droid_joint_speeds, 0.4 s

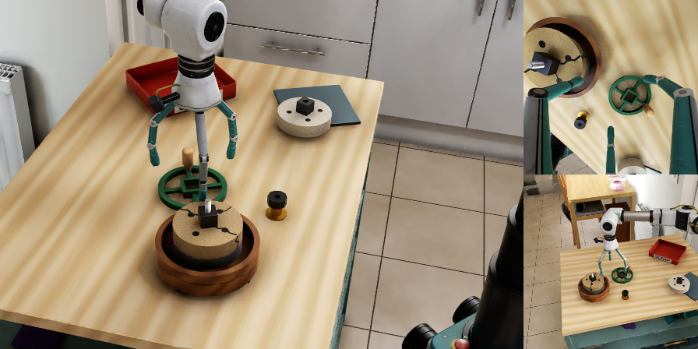R joints 73 49 -75 71 -103 87 -48, 622 -329 103, 0 -1 -100, -36 -93 0, 135, tips 0 -68 201, 66 39 200, -67 39 199. Torso joints 432. Base. Camera 1165 629 932, -46 -65 -60, -83 55 4

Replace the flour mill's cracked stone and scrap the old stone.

[0.19, -0.46, 0.00, -0.27, -0.02, 0.17, 0.18, 0.19, 0.000, 0.000, 0.000, 0.000, 0.000, 0.000, 0.000, 0.000, 0.000, 0.000, 0.000, -0.001, -0.003]
